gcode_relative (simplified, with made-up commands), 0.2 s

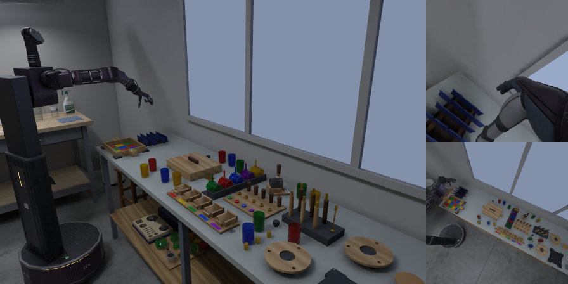R 677 -226 300, 8 -3 -100, 94 -34 8, 81, tips 13 -11 103, 20 89 104, 5 90 105, -9 33 56, -18 33 50. Base. Camera -908 -1891 732, 79 53 -31, 55 -83 -2

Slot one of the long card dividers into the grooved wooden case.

G91 G1 X0.1 Y-0.1 Z-18.3
